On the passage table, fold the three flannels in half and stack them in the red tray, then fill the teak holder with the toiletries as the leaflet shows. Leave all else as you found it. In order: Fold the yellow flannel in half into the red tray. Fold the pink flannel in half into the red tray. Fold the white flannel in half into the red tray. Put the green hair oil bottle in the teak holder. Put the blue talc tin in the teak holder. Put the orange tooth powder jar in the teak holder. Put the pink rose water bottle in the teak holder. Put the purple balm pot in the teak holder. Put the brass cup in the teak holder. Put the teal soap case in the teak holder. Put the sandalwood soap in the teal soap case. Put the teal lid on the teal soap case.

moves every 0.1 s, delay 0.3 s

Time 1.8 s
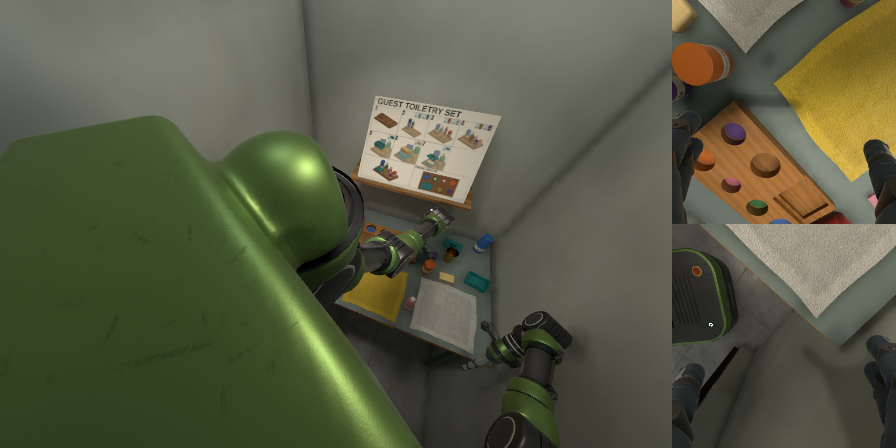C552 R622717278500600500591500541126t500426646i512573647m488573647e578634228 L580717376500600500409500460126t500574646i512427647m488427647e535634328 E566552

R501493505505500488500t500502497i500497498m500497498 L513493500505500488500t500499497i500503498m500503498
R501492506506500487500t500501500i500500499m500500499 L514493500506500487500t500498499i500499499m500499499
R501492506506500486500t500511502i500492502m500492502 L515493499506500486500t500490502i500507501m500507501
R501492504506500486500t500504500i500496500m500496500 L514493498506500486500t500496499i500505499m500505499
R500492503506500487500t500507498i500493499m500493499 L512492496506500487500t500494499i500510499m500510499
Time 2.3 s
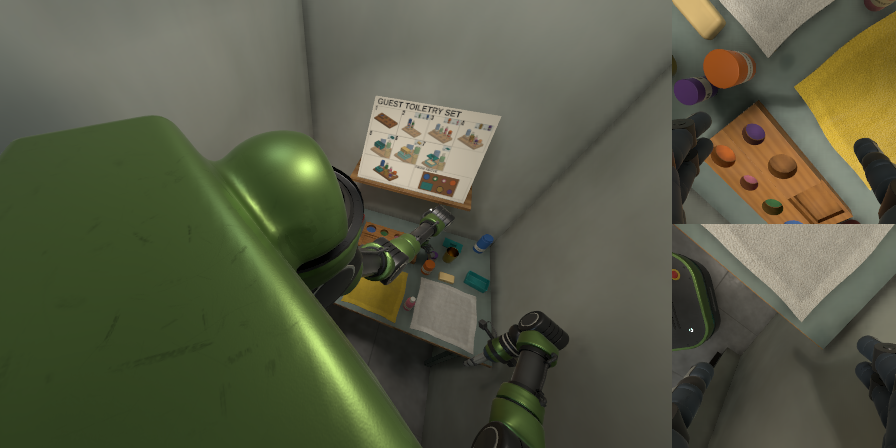C552 R623715281512599506591487540115t500433646i512566647m488566647e572640224 L585716376512599505409513460115t500567646i512434647m488434647e531638324 E566552

R499490501506500488500t500506498i500492498m500492498 L510490495506500487500t500493499i500508499m500508499
R499487501506500488500t500502500i500499500m500499500 L509487493506500487500i500504501m500504501
R499483500506500487500t500515501i500489501m500489501 L507483491506500487500t500498500i500503500m500503500
R499480499506500486500t500505500i500494500m500494500 L506479489506500487500t500496500i500504500m500504500
R498478499506500486500t500502500i500500499m500500499 L506476487506500486500i500509499m500509499
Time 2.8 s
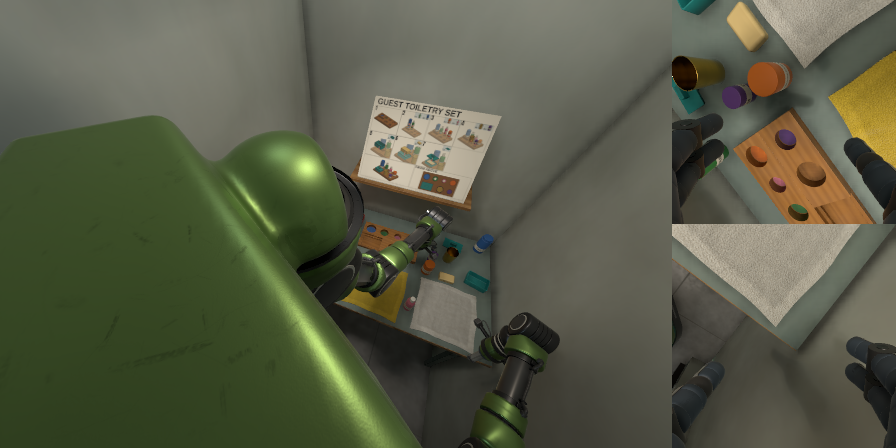C552 R624712283531594514586466538096t500443646i512556647m488556647e563647218 L592713376531594514414534462095t500557646i512445647m488445647e525644318 E566552

R498478499506500487500t500507499i500494500m500494500 L505475487506500487500t500492500
R498479499506500488500t500502500i500497500m500497500 L505476487505500488500t500498500i500502500m500502500
R499481499505500489500t500506500i500491500m500491500 L504478489505500489500t500488499i500508500m500508500
R499485499504500492500t500504500i500490500m500490500 L503483491504500491500t500494499i500505500m500505500
R499489499502500494500i500496500m500496500 L502488494503500494500t500496500i500505500m500505500
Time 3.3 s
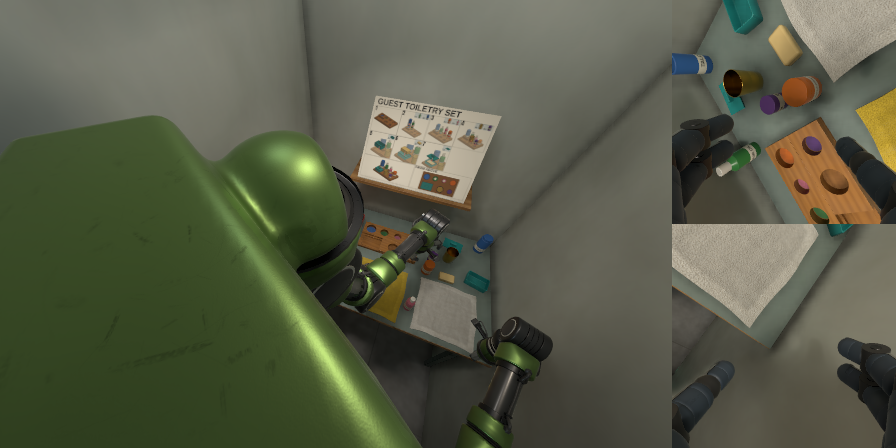C552 R624703284549584522577446534082t500451646i512551647m488551647e555652211 L595704372549584522423554466080t500550646i512453646m488453646e516651310 E566552

Rt500504500i500495500m500495500 L501493496t500498500
Rt500507499i500495499m500495499 Lt500488499i500509500m500509500
Rt500502500i500497500m500497500 Lt500497500i500503500m500503500
R499499499t500507498i500494499m500494499 Lt500492499i500507499m500507499
R499499499t500499500i500501500m500501500 Lt500504501i500499500m500499500
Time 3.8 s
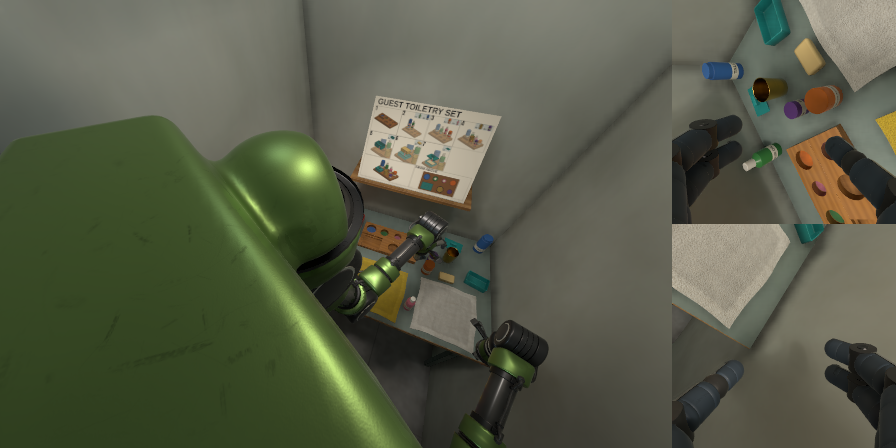C552 R624697284559577526570436531065t500459646i512541647m488541647e551654208 L597697370558577526430564469066t500542645i512459646m488459646e511654305 E566552

R499499499501500500500t500498500
hold
Ri500501500m500501500 L498498498
hold
hold
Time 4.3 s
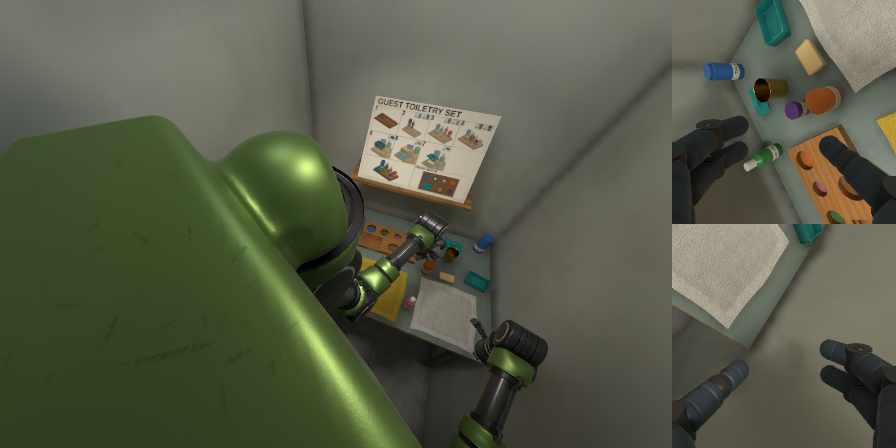C552 R624697284559577526570436531058t500462645i512537646m488537646e550654208 L597697369559577526430564469058t500538646i512463646m488463646e511654305 E566552

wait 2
B501501506
B504501517
B507502530
B509504541
L500500500 B511505551
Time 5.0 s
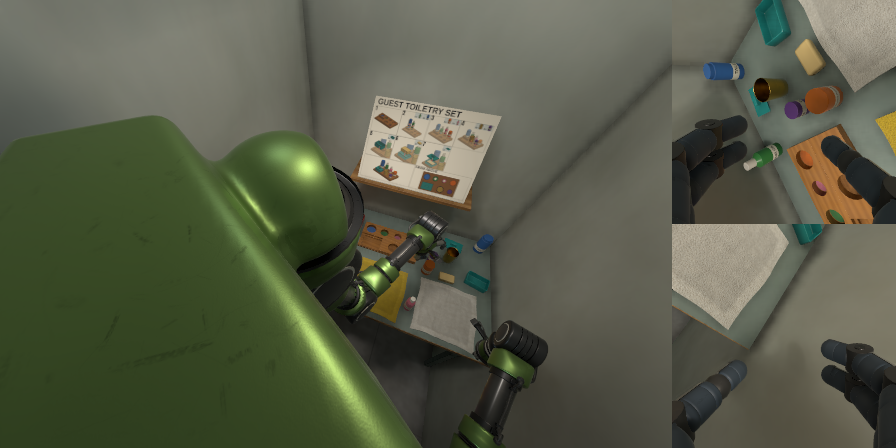C552 R624697284559576526570436531060t500461645i512538646m488538646e550654208 L597697369559577526430564469059t500539646i512463646m488463646e510654305 E566552

B513506561
B515506569
B516508575
B517508579
B517508581
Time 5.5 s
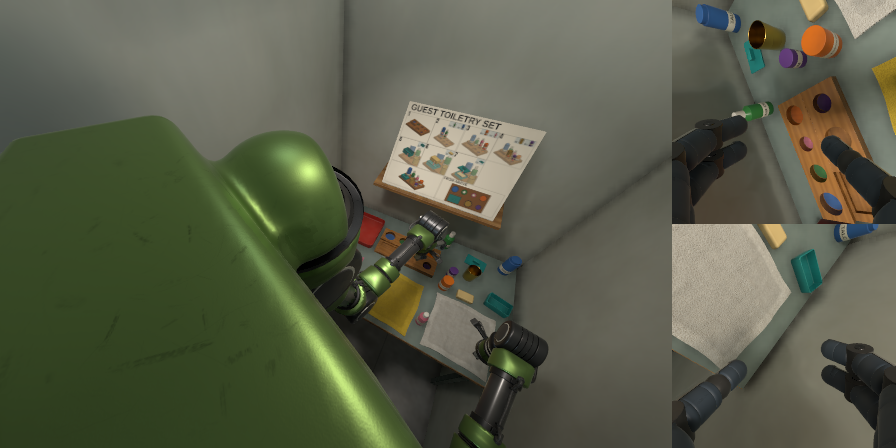C552 R624697284559576527570436531060t500461645i512538646m488538646e550654208 L597697369558577526430564469059t500539646i512463646m488463646e511654305 E566552

B517508581
B517508579
B516507576
B515506570
B513506562
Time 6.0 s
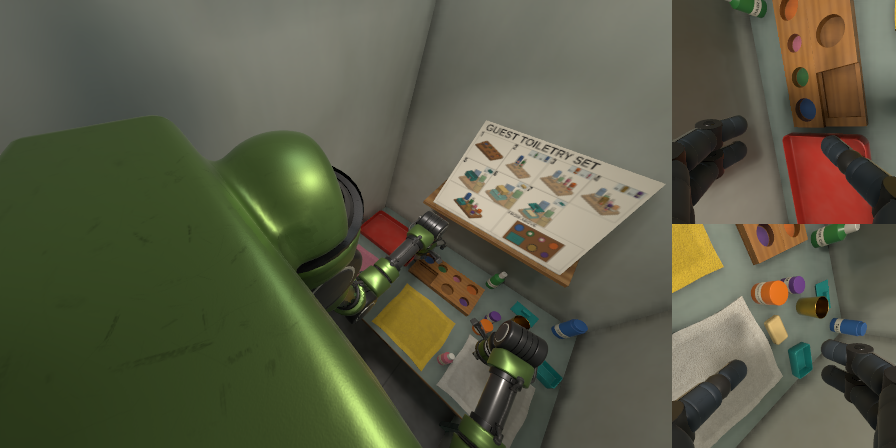C552 R624697284559577526570436531060t500461645i512538646m488538646e550654207 L597697369559577526430564469059t500539646i512463646m488463646e510654305 E566552

B511505553
B509504543
B507503531
B504502519
hold
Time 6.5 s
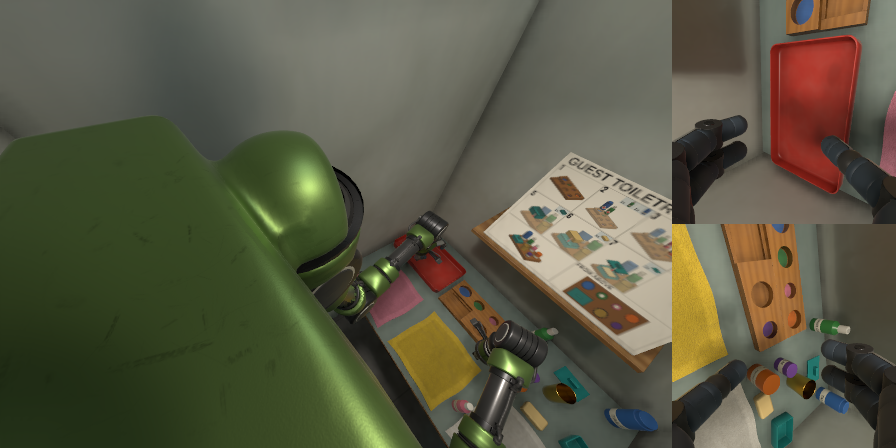C552 R624697284559577526570436531060t500461645i512538646m488538646e550654207 L597697369559577526430564469059t500539646i512463646m488463646e510654304 E566552

hold
hold
hold
hold
hold
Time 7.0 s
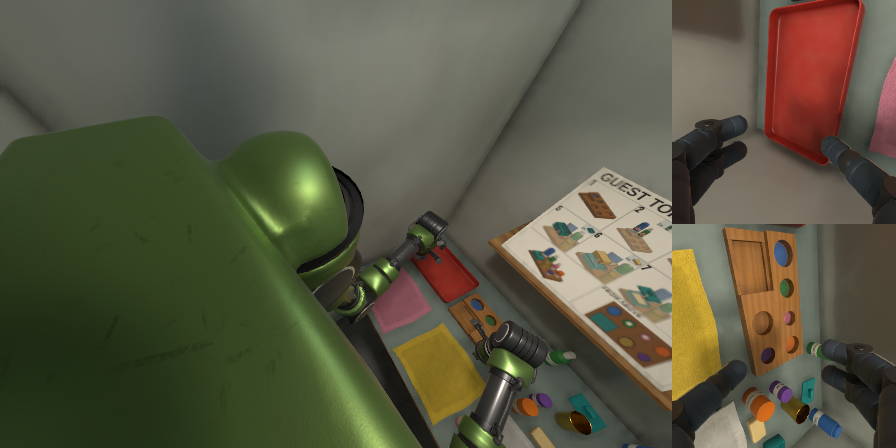C552 R624697284559576526570436531060t500461645i512538646m488538646e550654207 L597697369559577526430564469059t500539646i512463646m488463646e510654304 E566552

E497501
E480503
E452506
E417511
E385515
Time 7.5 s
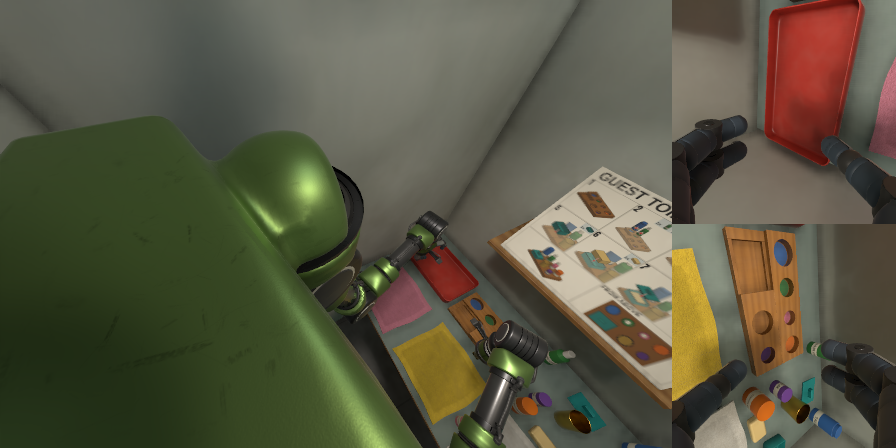C552 R624697284559576527570436531060t500461645i512538646m488538646e550654207 L597697369558577526430564469059t500539646i512463646m488463646e510654305 E566552

E362518
E351519
E352519
E365518
E390515
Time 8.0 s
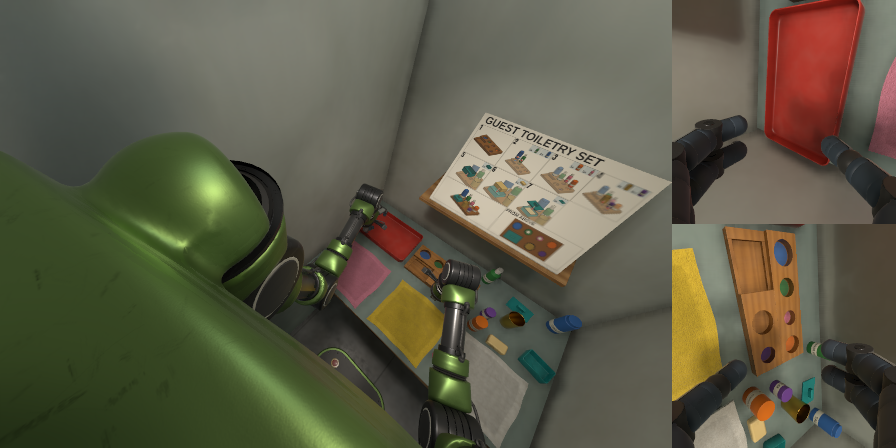C555 R591696332543576548551436557060t500461645i512538646m488538646e555653231 L531696398543577548449564443059t500539646i512463646m488463646e479653304 E542555

E425510
hold
hold
hold
hold
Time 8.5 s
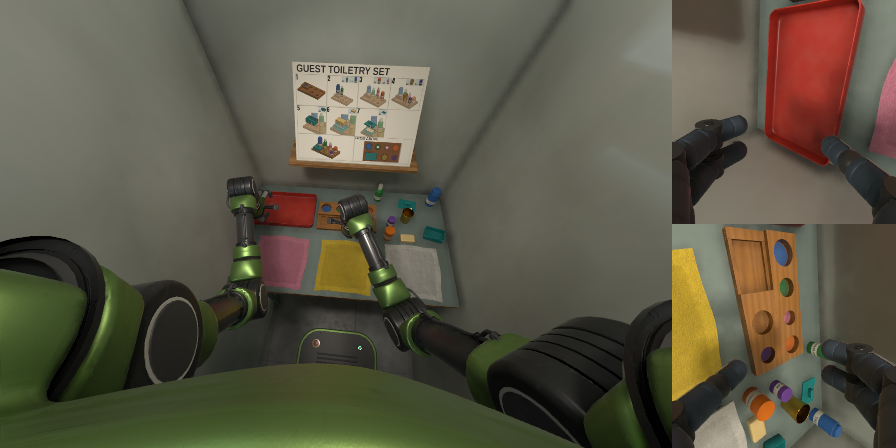C560 R510694368504576564505436576060t500461645i512538646m488538646e543651267 L422694384504577564495564423059t500539646i512463646m488463646e439651277 E504560

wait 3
R502501498 L504501497
R504503497499500500500 L507503494499500500500
R507506495498500500500 L513506490498500500500
R510509493497500500500 L518509486497500500500
R513513490496499500500 L524512482496499500500
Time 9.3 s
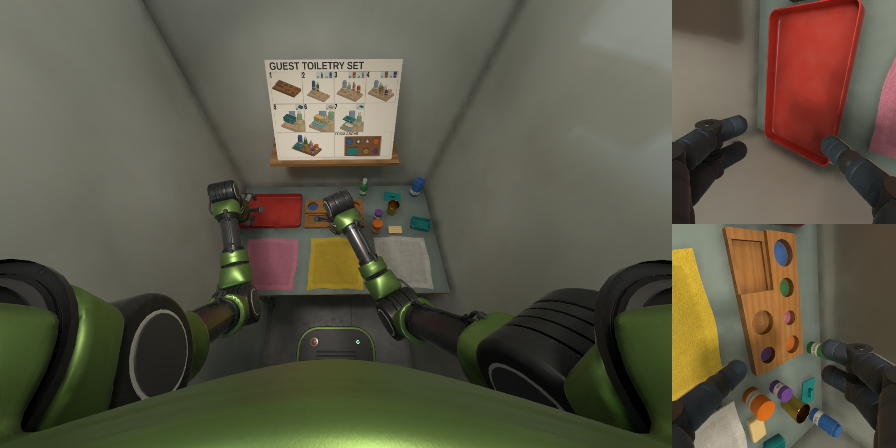C560 R501694369500576564500436576060t500461645i512538646m488538646e541651270 L413694379500577564500564423059t500539646i512463646m488463646e436651273 E500560

R515515489495499500500 L529515478495499500500
R517518487494499500500 L533518475494499500500
R518520486493500500500 L536520473493500500500
R519521485492500500500 L537521473492500500500
R518521485492500500500 L538521473492500500500
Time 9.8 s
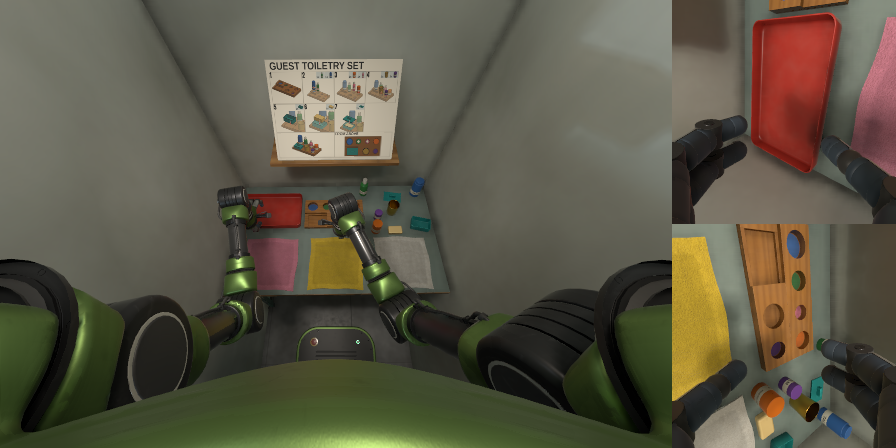C560 R505699366500579561500439579060t500461645i512538646m488538646e543652268 L421699373500580560500560420059t500539646i512463646m488463646e439653269 E500560

R518521485492499500500 L539522473492499499500
R516522484491499500500 L539522473492499499500
R515521484491500499500 L538521475492500499500
R513520484491500499500 L537520478491500500500t500499500
R513519482491500499500 L538520479490500500500
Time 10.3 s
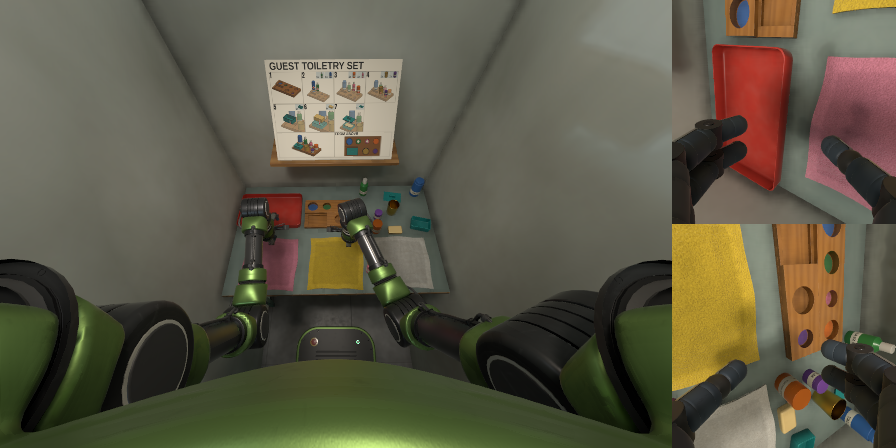C560 R513708360499586551499449586060t500461645i512538646m488538646e546653266 L437708361499586551501551414059t500539646i512463646m488463646e443654262 E500560

R512519480490500500500 L541519480489500500500
R512520478488500500500 L543519480488500499500
R511520477487500500500t500501500i500499500m500499500 L545519480488500499500
R510520478487500500500 L543520481487500499500
R509520479487500500500 L539520482487501499500
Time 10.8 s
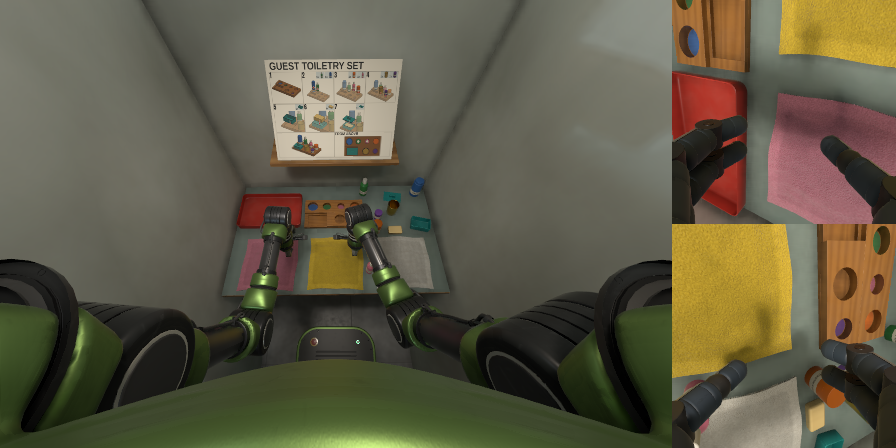C560 R519717352500592539499461592060t500461645i512538646m488538646e547653265 L453718351499592539501539408059t500539646i512463646m488463646e446655260 E500560

R507520482487500500500 L530520485487501499500
R506520486487500500500 L522520488487500499500i500501500m500501500
R504522490487500500500t500501500i500499500m500499500 L514522491487500499500t500499499
R502523493487500500500 L507523493487500499500
R501521495488500499500t500504500i500497500m500497500 L504521495488500499500t500496499i500503500m500503500
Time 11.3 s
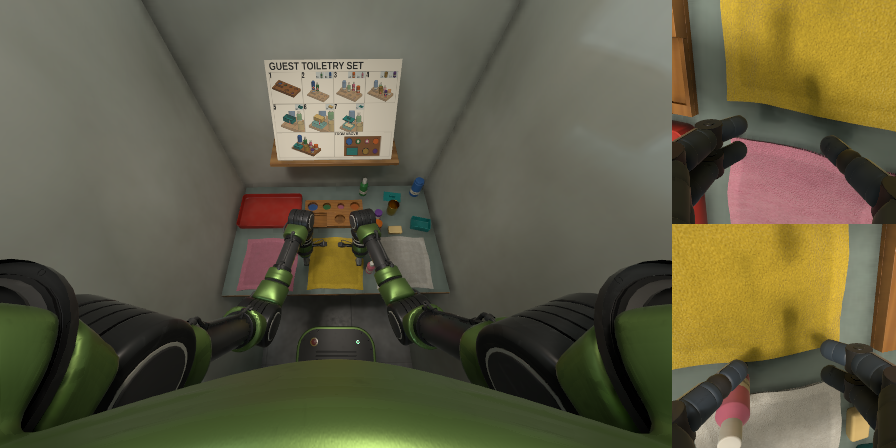C560 R523727343499598520499480598058t500462645i512537646m488537646e547653267 L470727343499598521501521402059t500539646i512463646m488463646e450653266 E500560

R501516496491500499500t500501500i500499500m500499500 L502516497490500500500t500499500i500501500m500501500
R501509497494500500500 L501509498
hold
hold
L500499498
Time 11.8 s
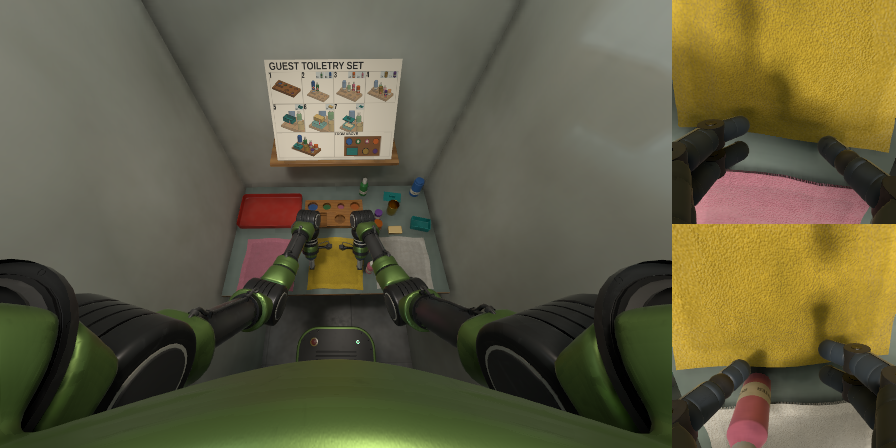C560 R524736339500600502499498600054t500464645i512536647m488536647e545649277 L475736340500600502502502400054t500536645i512464647m488464647e453649278 E500560

hold
hold
R500500500
L499500500
L499500500
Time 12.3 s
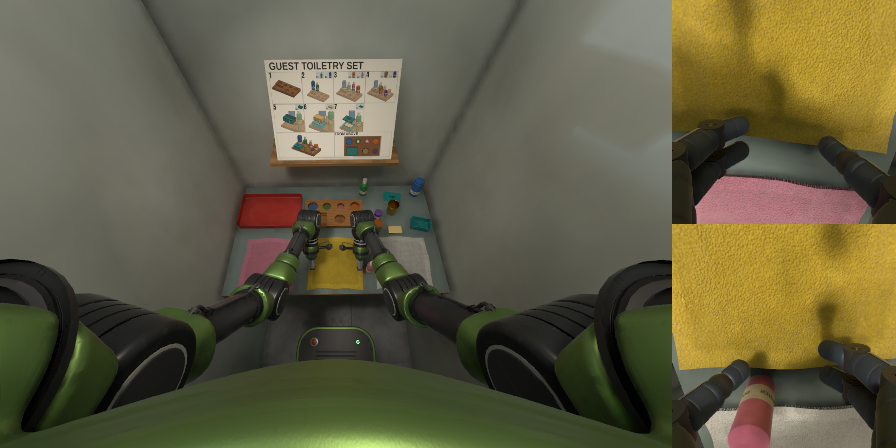C560 R524737339500600500499500600055t500463645i512536647m488536647e545649280 L475737340500600500501500400055t500537645i512464647m488464647e454649280 E500560

hold
hold
hold
R500503499 L500503499
R500507499 L501507500
R500512500 L501512500
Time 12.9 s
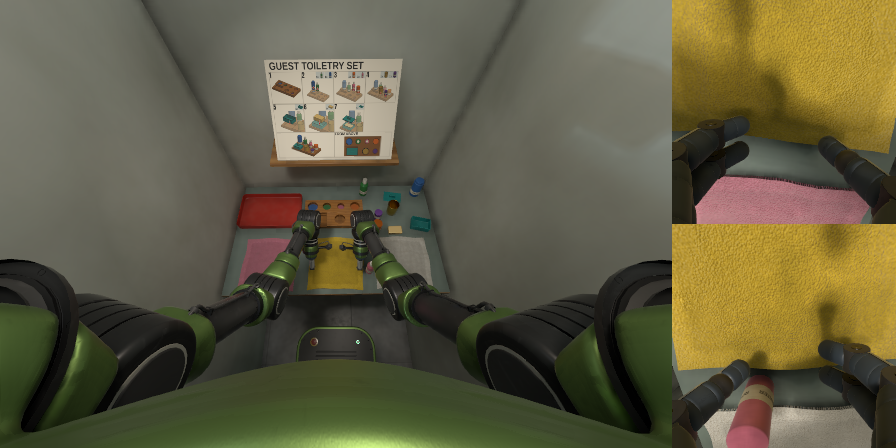C560 R524737339500600500499500600055t500463645i512536647m488536647e545649279 L474737340500600500501500400055t500537645i512464647m488464647e454648280 E500560

R500515500 L501515501
R500515500 L501515500
R500513499 L501513500
R500510499 L500510499
R500507498 L500507499
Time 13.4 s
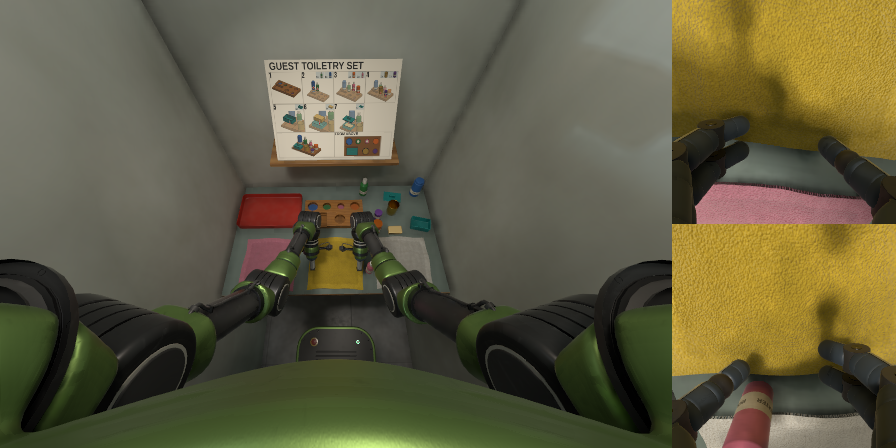C560 R524741339500600499499501600055t500463645i512536647m488536647e544647282 L475741340500600500501500400055t500537645i512464647m488464647e454647283 E500560

R500505499 L500505499
R500504499 L500504499
L500503499
R500502499 L500502499
hold
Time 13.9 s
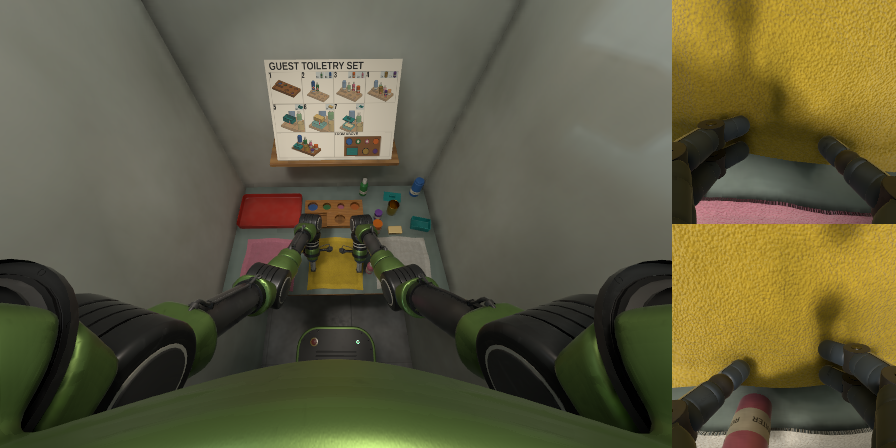C560 R524746339500600499499501600055t500463645i512536647m488536647e543646285 L475746340500600500501500400055t500537645i512464647m488464647e455645286 E500560

hold
hold
hold
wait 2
R500498498
L500499498
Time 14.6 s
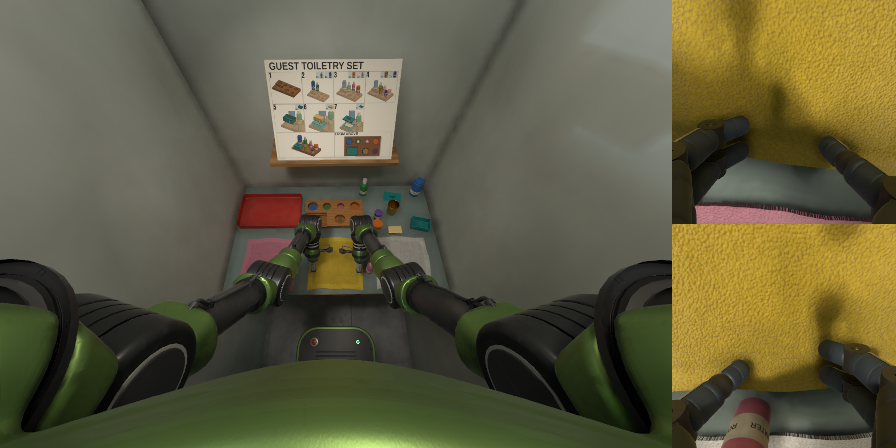C560 R524747339500600500499500600055t500463645i512536647m488536647e543645286 L475747340500600500501500400055t500537645i512464647m488464647e456645287 E500560

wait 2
L500499499
hold
R501500499
L500500499
R500500499
R500500499 L500501499
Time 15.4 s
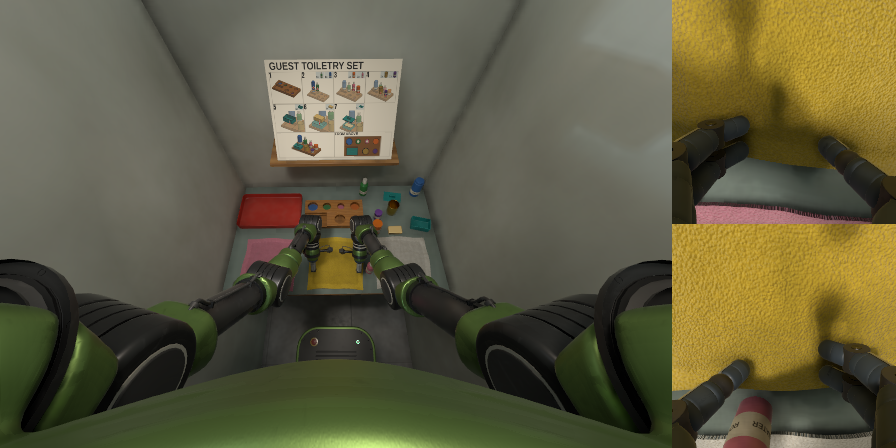C560 R524747339500600499499501600055t500463645i512536647m488536647e543646285 L475747340500600500501500400055t500537645i512464647m488464647e456645287 E500560

hold
R500500499
R500500499
hold
Lt500501500
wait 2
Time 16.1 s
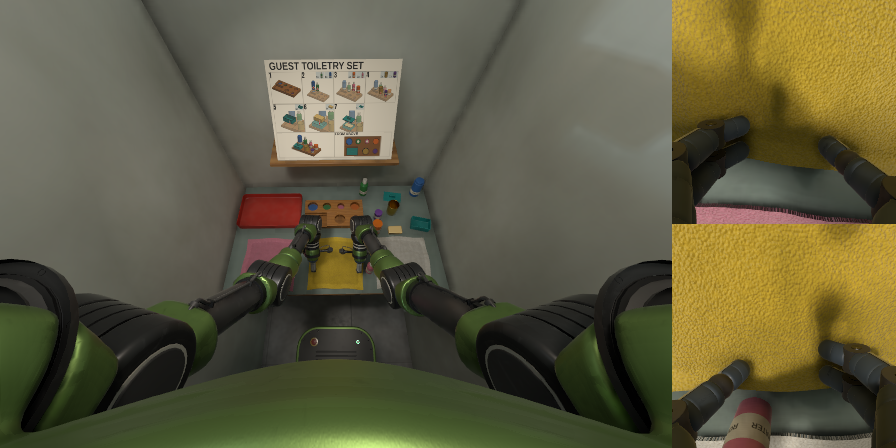C560 R524747339500600500499500600055t500463645i512536647m488536647e543645286 L475747340500600500501500400055t500537645i512464646m488464646e456645288 E500560

R500501499 L500501499
Lt500501501
Li500499501
Lm500499501
hold
Rt500499500 Li500498500
Lm500498500
Ri500501500m500501500
R500501499
hold
R500501499 Li500497500
Lt500500499m500497500
Ri500501501
Rm500501501
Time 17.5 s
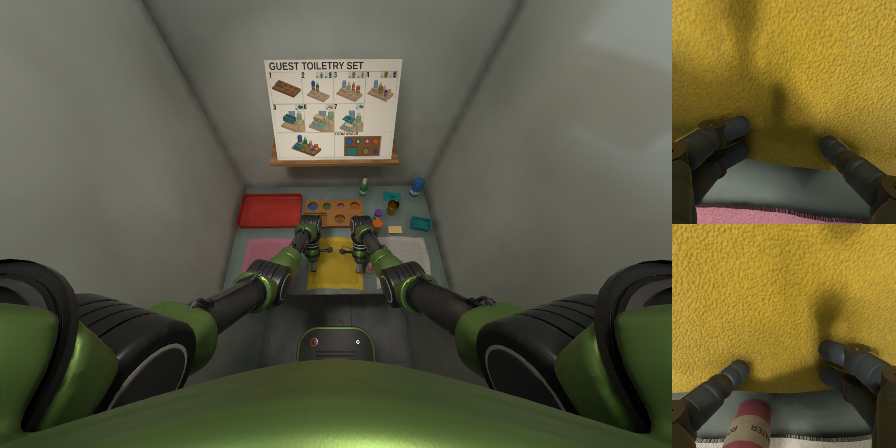C560 R524748339500600500499500600055t500463645i512536646m488536646e543645287 L475747341500600500501500400055t500537646i512464646m488464647e456645288 E500560

Lt500501500i500498501
Rt500503500i500498500m500498500 Lt500497500i500502500m500502500
Rt500510499i500493499m500493499 Lt500490499i500507499m500508499
Rt500516497i500488498m500488498 Lt500483497i500513498m500513498
R500501498i500488498m500488498 Lt500484496i500513498m500513498
Rm500491499 Lt500491498i500510499
Rt500502500i500495500m500496500 Lt500498500i500505500m500504500
Rt500496502i500500501m500501501 Lt500505502i500499501m500498501
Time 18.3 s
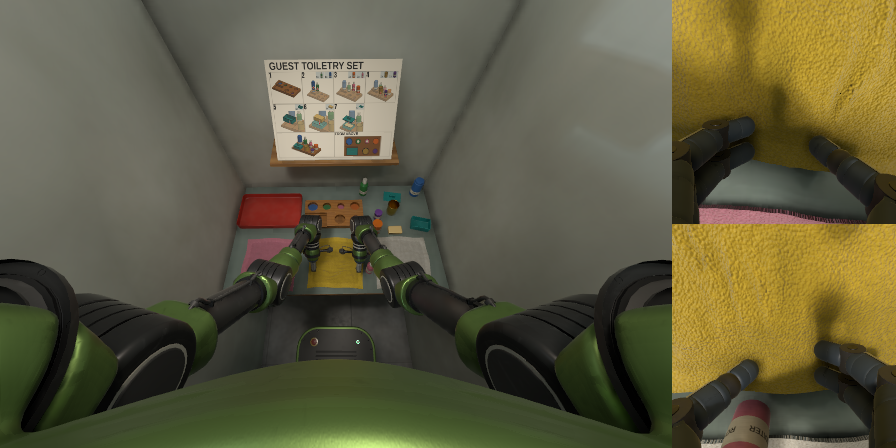C560 R524748339500600500499500600039t500474644i512530646m488530646e543645286 L475748341500600500501500400037t500526644i512471645m488471645e456644288 E500560

Rt500491502i500504501m500505501 Lt500510503i500494502m500494502
Rt500490502i500505501m500505501 Lt500511503i500493502m500493502
Rt500492501i500505501m500505501 Lt500510502i500493501m500493501
Rt500494501i500505501m500505501 Lt500508501i500493501m500493501
Rm500505501 Li500493501m500493501
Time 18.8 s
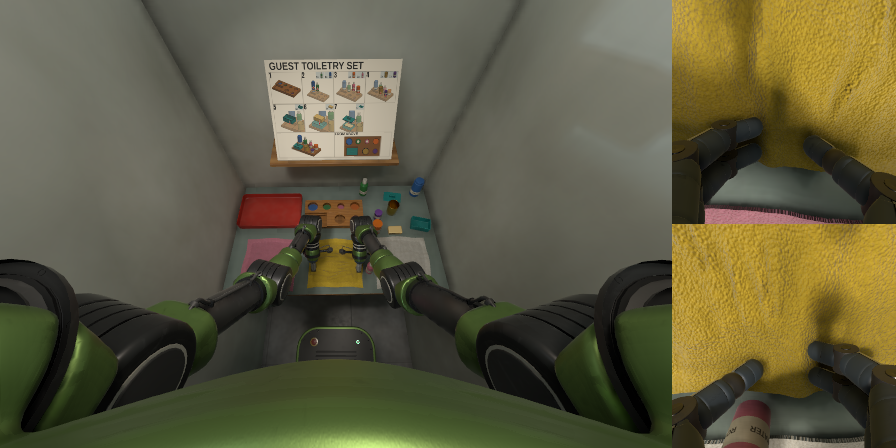C560 R524748339500600500499500600037t500473644i512528646m488527646e543645286 L475748340500600500501500400035t500526644i512474646m488474646e456645288 E500560

Rt500497501i500505501m500506501 Lt500505501i500493501m500494501
Rt500501501i500501501m500502501 Lt500502500i500497500m500498500
Rt500505499i500497500m500497500 Lt500495500i500503500m500503500
Rt500511497i500492499m500492499 Lt500490498i500508499m500508499
Rt500515496i500490498m500490498 Lt500485496i500512498m500512498
Rt500510498 Lt500488497
Rt500503500i500494499m500495499 Lt500494499i500507499m500507499
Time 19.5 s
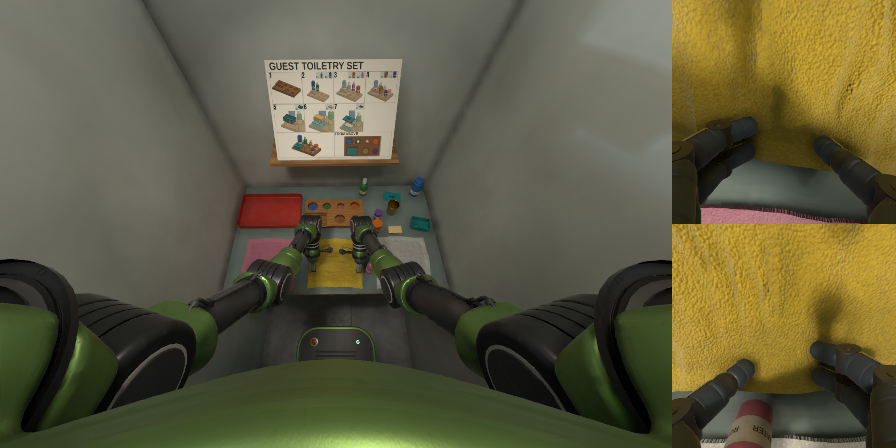C560 R524748339500600500499500600044t500468646i512529646m488529646e543645287 L475748341500600500501500400045t500532645i512471646m488470646e456644288 E500560

Rt500499501i500497500m500498500 Lt500499501i500503500m500502500
Rt500496502i500501501m500501501 Lt500504502i500498501m500498501
Rt500494502i500504501m500504501 Lt500508502i500495501m500495501
Rt500494501i500504501m500505501 Lt500509502i500494501m500494501
Rt500494501i500504501m500505501 Lt500508502i500494501m500494501
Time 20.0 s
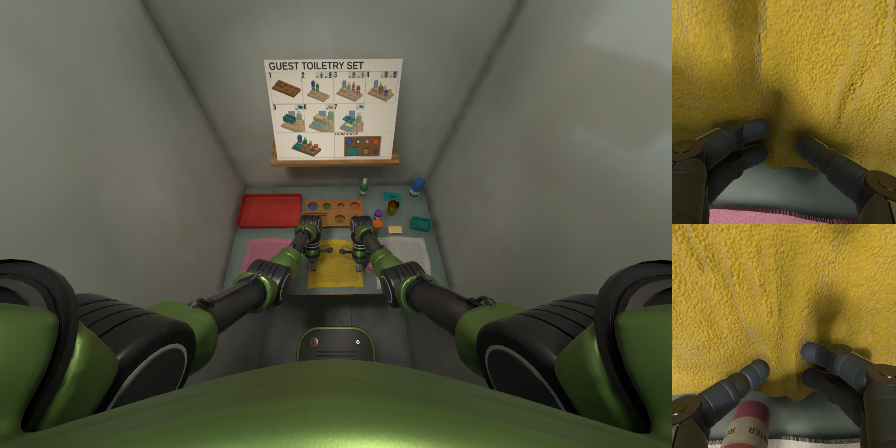C560 R524748339500600500499500600025t500479643i512522645m488521645e543645286 L475748340500600500501500400021t500518643i512480645m488480645e456644288 E500560

Rt500495501i500504501m500505501 Lt500506501i500494501m500494501
Rt500501500i500500501m500500501 Lt500500501i500500501m500500501
Rt500508499i500496500m500496500 Lt500494499i500504500m500504500
Rt500514496i500491498m500491498 Lt500489497i500508498m500509498
Rt500515495i500490497m500490497 Lt500487496i500510498m500510498
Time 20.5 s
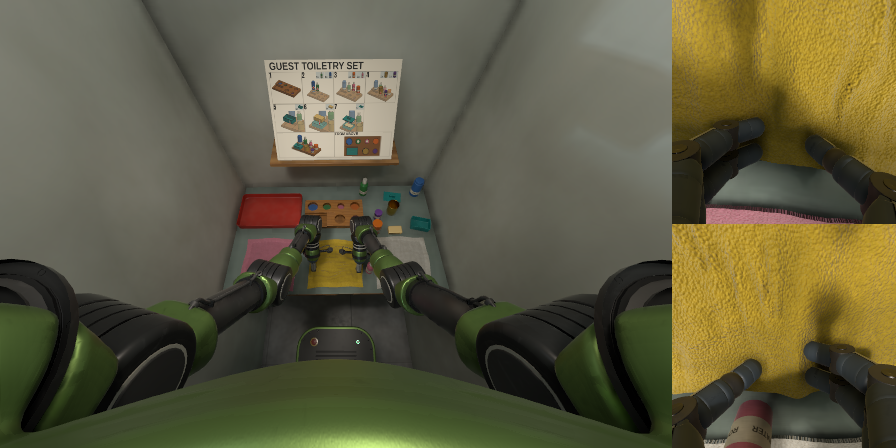C560 R524748339500600500499500600034t500473645i512524646m488524646e543645287 L475748341500600500501500400034t500526645i512476646m488475646e456645288 E500560

Rt500514495i500488497m500488497 Lt500487495i500512497m500512497
Rt500506499i500492499m500493499 Lt500492498i500508498m500508498
Rt500505499i500493499m500494499 Lt500494499i500508499m500507499
Rt500501501i500497500m500497500 Lt500510505i500493503m500493503
Rt500503500i500496500m500496500 Lt500507504i500496503m500496503
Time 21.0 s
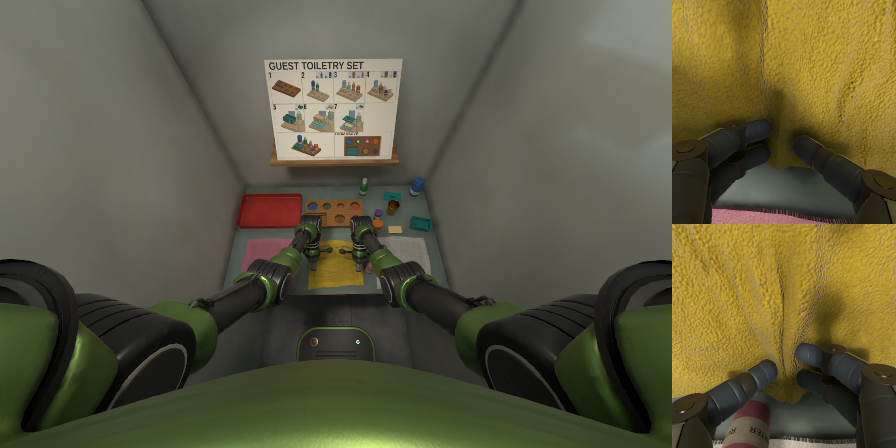C560 R524748339500600500499500600010t500488641i512516644m488515644e543645286 L475748340500600500501500400013t500514641i512484645m488484644e456644288 E500560

Rt500502500i500497500 Lt500500501i500500501m500501500
Rt500508497i500492498m500492498 Lt500490496i500507498m500508498
Rt500509497i500491497m500491497 Lt500484493i500512496m500512496
Rt500516492i500486494m500486494 Lt500481490i500516493m500516493
Rm500486494 Lt500484492i500514494m500513494
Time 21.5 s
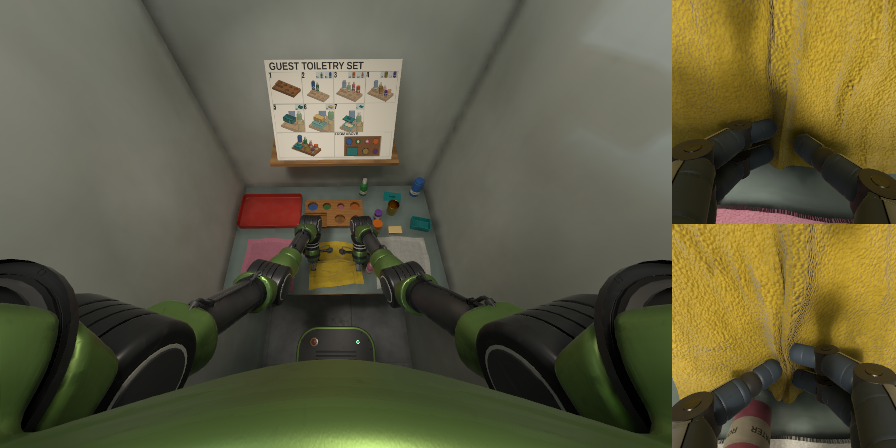C560 R524748339500600500499500600005t500490642i512512645m488512645e543645287 L475748340500600500501500400013t500516644i512486645m488485645e456645288 E500560

Rt500518490i500484493m500483493 Lt500482491i500516493m500515494
Rt500519490i500483493 Lt500481490i500517492m500516493
Rm500483493
Li500518492m500517492
Rt500519489i500483492m500482492
hold
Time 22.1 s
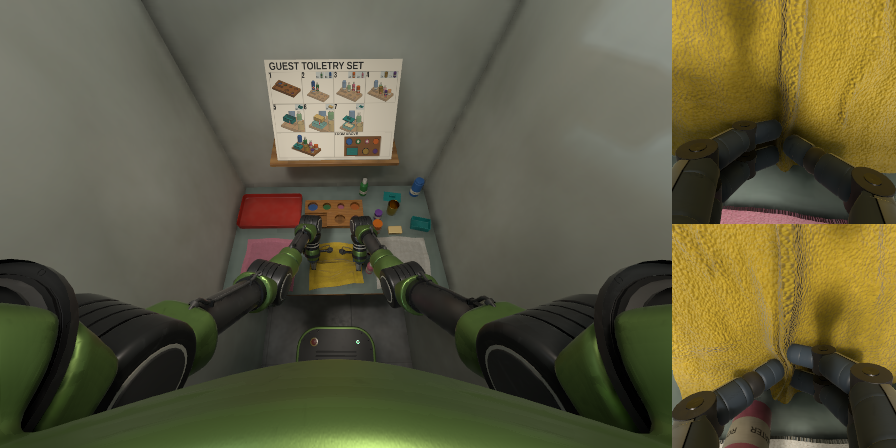C560 R524748339500600500499500600001t500492642i512510644m488510645e543645286 L475748340500600500501500400001t500508641i512490645m488491644e456644288 E500560

Lt500481489
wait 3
L500499498
L500498497t500483491i500516493m500515493
L500497496501500500500t500487494i500512495m500511495
L500496495t500489495i500510496m500509496
L501496495t500494498i500507498m500506498
L501497495501500500500t500504502i500498501m500497501
L501498495t500510503i500493501m500492502
L500499495501500500500t500511503i500492501m500491502
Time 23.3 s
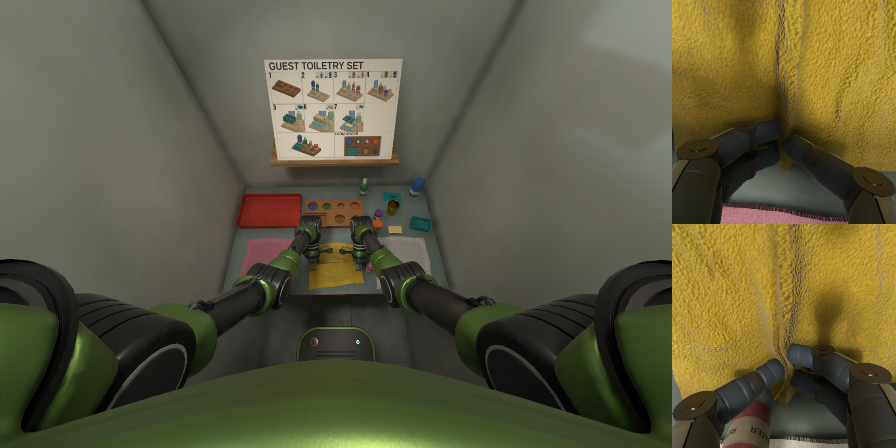C560 R524748339500600500499500600001t500492642i512510644m488510645e543645286 L475747339500600501501501400001t500508642i512490645m488491644e455646286 E500560

L500499495501500500500t500511502i500491501m500491501
L500499495502500500500t500506501i500495501
L500499495t500505500i500495500m500495500
L500500495t500504500i500496500m500495500
L500499496501500500500t500504500i500496500
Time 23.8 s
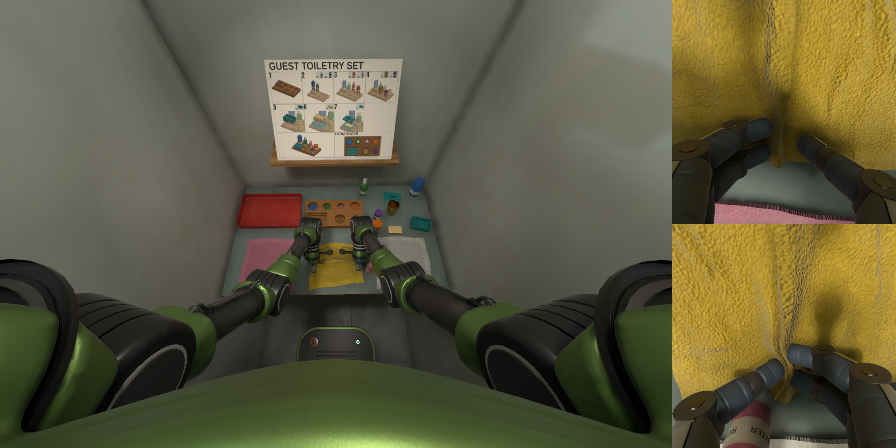C560 R524748339500600500499500600001t500492642i512510644m488510645e543645286 L475746338500600502501502400022t500520645i512481646m488481646e455648282 E500560

L500499496t500504500i500496500m500496500
L500499497501500500500t500503500i500496500m500496500
L500500497
Lt500501500
L500501498
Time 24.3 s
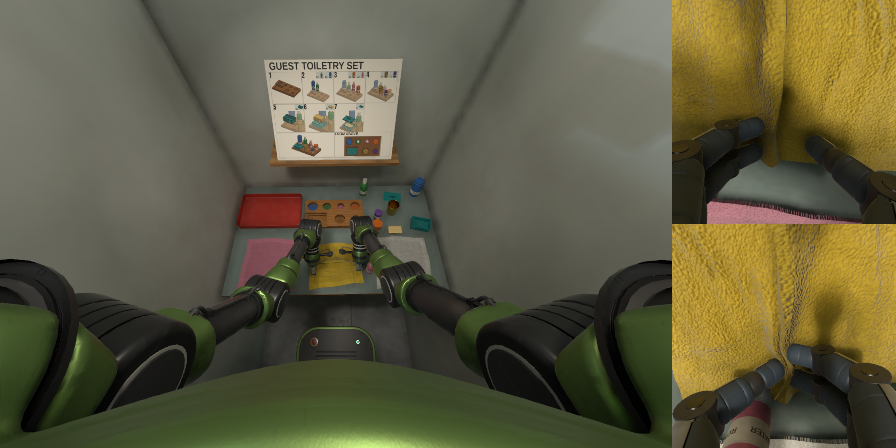C560 R524748339500600500499500600001t500492642i512510644m488510645e543645286 L475746337500600504501504400033t500526645i512476647m488476646e454649279 E500560

L500502499
L500503499
L500503499
L500503499
hold
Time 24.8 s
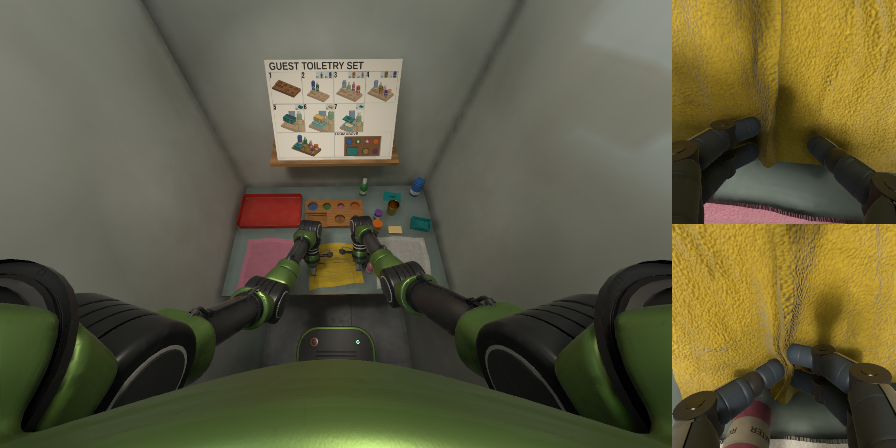C560 R524748339500600500499500600001t500492642i512510644m488510645e543645286 L475747336500600504501504400037t500528645i512473647m488473646e454649278 E500560

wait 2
Lt500498500i500502500m500502500
Lt500491498i500507499m500507499
Lt500484495i500513497m500512497
Lt500483494i500514496m500513496
Lt500490497i500510497m500509498
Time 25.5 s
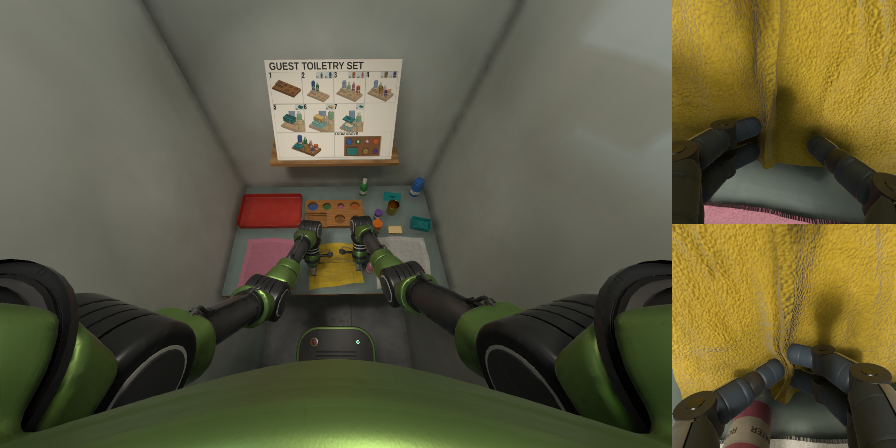C560 R524748339500600500499500600001t500492642i512510644m488510645e543645287 L475748336500600504501504400036t500527645i512474646m488473646e454649279 E500560

Lt500498501i500504500m500504500
L500500498t500502503i500500501m500501501
Lt500506503i500497501m500498501
Lt500510504i500494502m500495502
Lt500510503i500493502m500495502
Lt500509502i500493502m500495501
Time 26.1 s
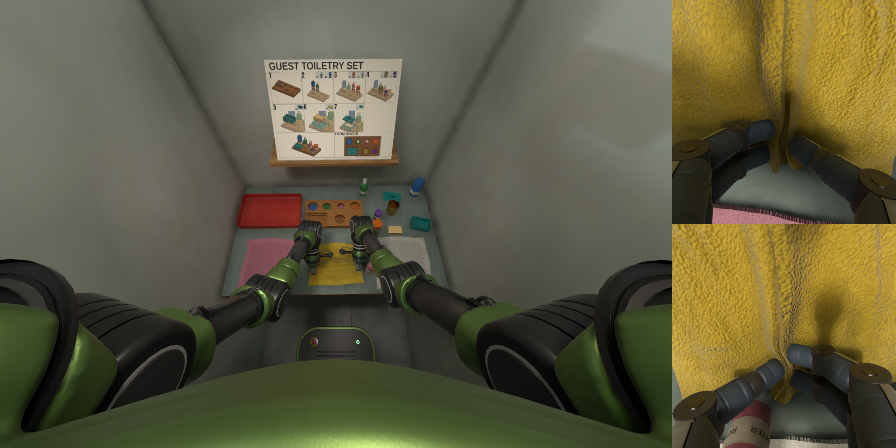C560 R524748339500600500499500600001t500492642i512510644m488510644e543645286 L475748336500600504501504400011t500513642i512485644m488483645e454649279 E500560

Lt500509502i500493502m500495501
Lt500506502i500496502m500497501
Lt500500501i500500501m500501500
Lt500495499i500504499m500505499
Lt500491497i500508498m500508498
